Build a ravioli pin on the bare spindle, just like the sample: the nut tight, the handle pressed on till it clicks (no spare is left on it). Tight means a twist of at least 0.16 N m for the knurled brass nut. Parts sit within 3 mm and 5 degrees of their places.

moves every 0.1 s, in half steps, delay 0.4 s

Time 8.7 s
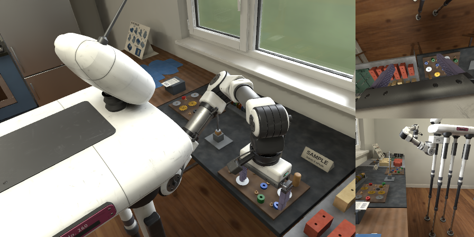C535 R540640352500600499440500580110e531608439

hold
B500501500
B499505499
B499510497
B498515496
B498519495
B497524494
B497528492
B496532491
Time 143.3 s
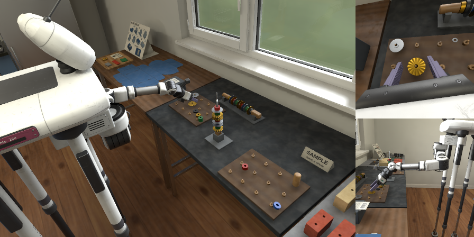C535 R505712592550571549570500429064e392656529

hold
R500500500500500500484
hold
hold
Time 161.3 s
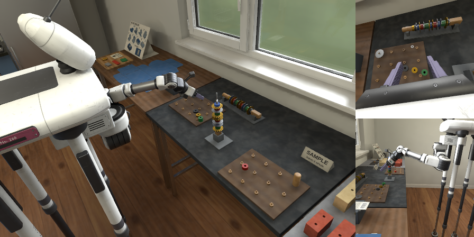C535 R513684556557571542560499420064e390656528

R496540606500492500500
R496540606500492498500
R496540606500492498500
R497542602502492500500
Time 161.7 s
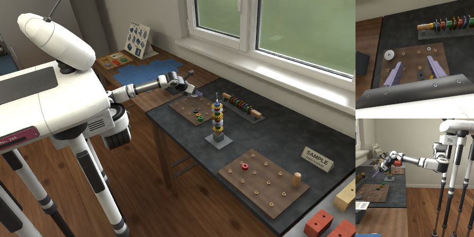C535 R512693579554571545564500423064e392660528

R496544598500492500500
R496540581500494500500
R497530559500494500500
R499518533
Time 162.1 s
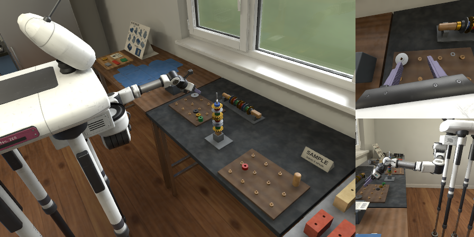C535 R511702601552571548568500427064e399663530

R501506513
hold
hold
R500500500
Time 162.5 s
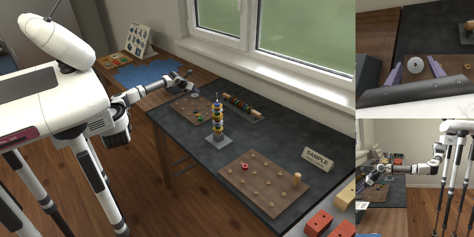C535 R510710616549571550571500430064e408666532

R501510502
R505528503
R507540504
R506542501
R502530500
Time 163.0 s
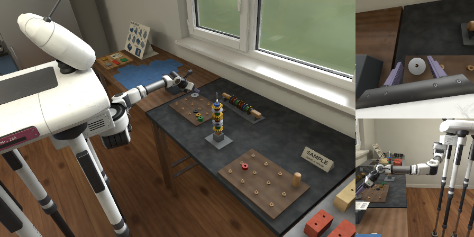C535 R510710617549571550571500430064e409666532

R500514500
R500502500
hold
R500500500500500498484
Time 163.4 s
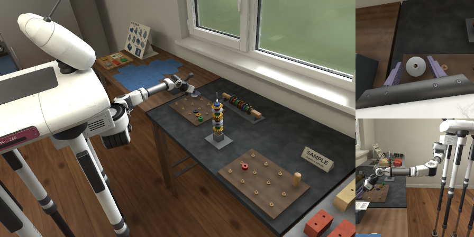C535 R511717618549571550571500430064e411670531

hold
hold
hold
hold
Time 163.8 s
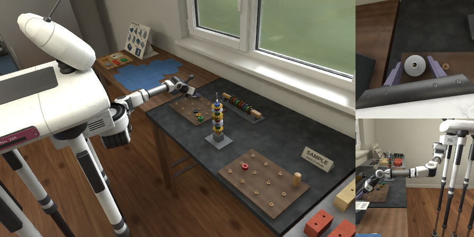C535 R511719618549571550571500430064e412671531

hold
R500488500
R500466500
R500438490
R501420469500502502500
R504420446500504502500
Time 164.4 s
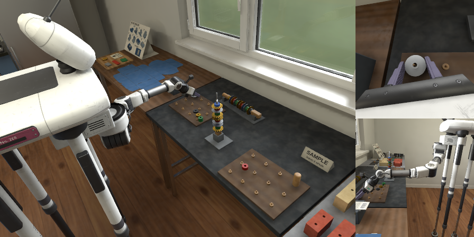C535 R511719618550571550571499430052e411671531

R507430424500506500500
R509438410500508500500
R507442405500508500500
R507442405500508500500
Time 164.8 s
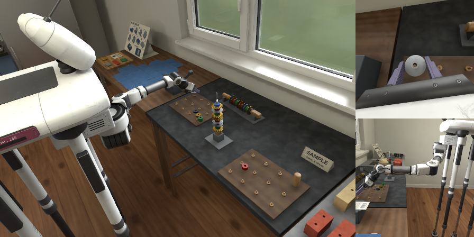C535 R511708615550571550571500430052e408666532

R508444403500508500500
R510444404498508500500e476466497
R509444406498508500500
R509444406500508500500
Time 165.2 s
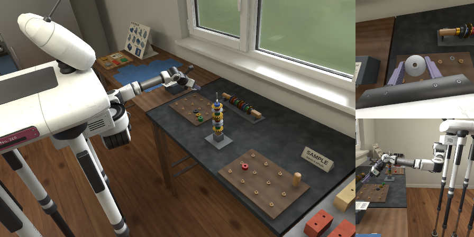C535 R513694597552570548568500426052e400660531

R508440403500508500500
R508444403498508501500
R510444404498508501500
R510444404500508500500
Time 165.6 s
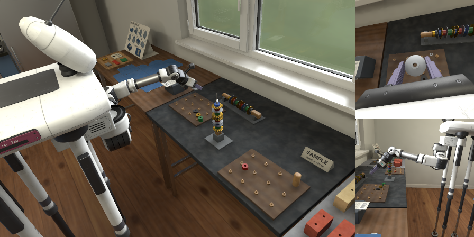C535 R514682577555570545564500423052e394653530

R509444406500508500500
R507442405500508500500
R510442404500508500500
R510444404498508500500
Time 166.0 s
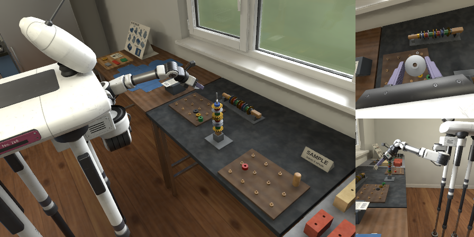C535 R516670557557571542559500419052e393646529

R509444406498508500500
R518450406500508500500
R530460404500508500500
R545476410500508500500
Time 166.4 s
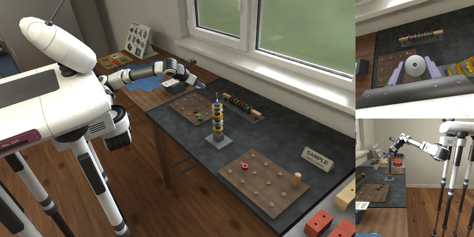C535 R517658537559570539555500416052e395638529

R561492422500506500500
R561502440500504500500
R549506458
R529504474500502500500
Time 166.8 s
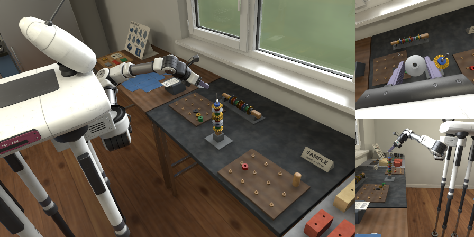C535 R521647517561570535550500413052e403628529

R513502489
R502500499
hold
hold
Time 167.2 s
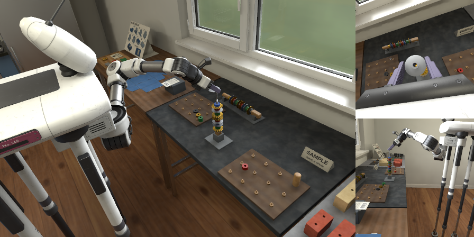C535 R533647503562571534547500412052e419622529

hold
R500514500
R502526500
R501532502
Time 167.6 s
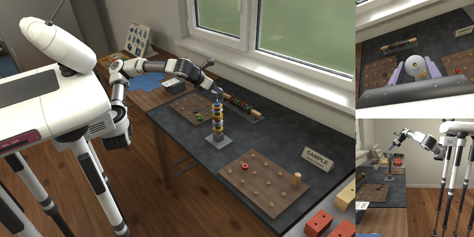C535 R534647502562571533547500412052e421621529

R500534500
R498538500
R500544500
R500544500
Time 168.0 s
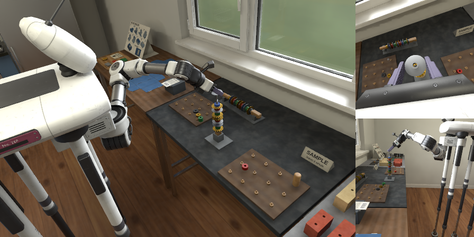C535 R535651502562571533547500412052e421622529

R500538500
R500530500
R500522498
R500512500
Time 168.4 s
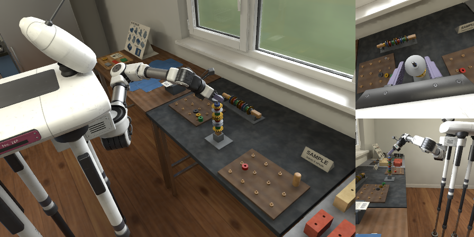C535 R534659502562571533547500412052e421626530

hold
hold
R500502500
R500502500498500500514
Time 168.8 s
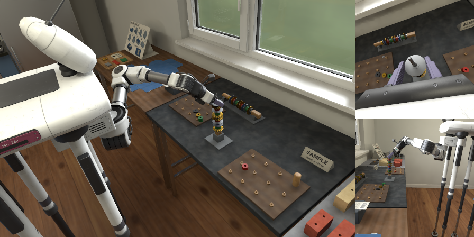C535 R535665502563570534547500412052e421629531

R500502500500500500510
hold
hold
R497498497
R478494489
